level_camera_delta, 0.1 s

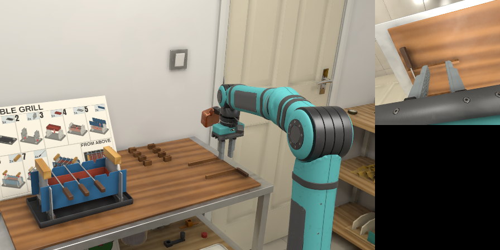R 175 630 1416, 0 100 0, -84 0 -54, 31. Camera 742, 2 35 94, 100 -6 0

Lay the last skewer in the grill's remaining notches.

R555522538500500500500
